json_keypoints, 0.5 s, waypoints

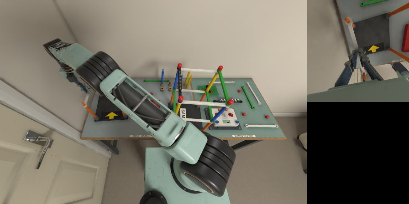R 459 539 209, 0 -1 -100, 8 -100 1, 11. Base. Head 0 57. Camera -10 135 808, 54 0 -84, 0 -100 0
{"arm": {"points": [458.9, 539.2, 328.8, 457.6, 553.9, 208.8, 459.9, 523.3, 208.9]}, "base": [0.0, 0.0, 0.000], "head": [-0.002, 1.002]}

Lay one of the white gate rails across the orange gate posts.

{"arm": {"points": [458.8, 539.1, 325.3, 456.8, 564.5, 205.2, 460.7, 512.7, 205.4]}, "base": [0.1, 0.0, 0.000], "head": [-0.003, 1.000]}
